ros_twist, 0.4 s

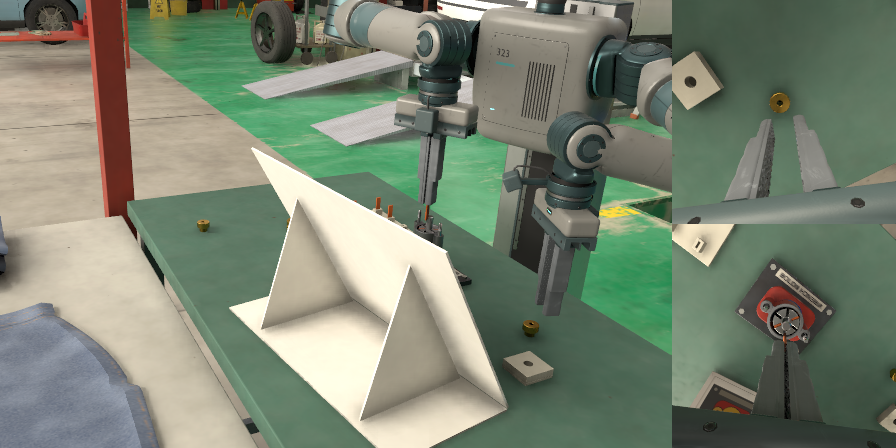R 625 116 157, 0 0 -100, -18 98 0, 2. L 635 366 57, 0 0 -100, -66 -75 0, 22. Camera 1553 751 564, -68 -62 -39, -69 73 5

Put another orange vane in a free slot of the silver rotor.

right_twist: {linear: {x: 0.001, y: -0.001, z: -0.046}, angular: {x: 0.00, y: 0.00, z: 0.00}}
right_gripper: {position: 0.000}
left_twist: {linear: {x: 0.000, y: 0.000, z: 0.000}, angular: {x: 0.00, y: 0.00, z: 0.00}}
left_gripper: {position: 0.022}
